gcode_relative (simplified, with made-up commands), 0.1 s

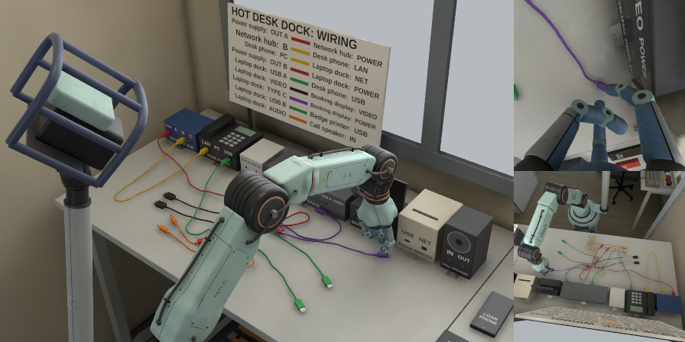R 595 -119 44, 4 -5 -100, 63 -77 6, 28, tips 0 28 102, 16 10 147, -16 10 146. Base. Camera -501 -759 1179, 59 56 -58, 65 -76 -7

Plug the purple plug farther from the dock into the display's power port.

G91 G1 X-0.2 Y0.2 Z-2.3 A0.0 B0.0 C0.7 S28.3
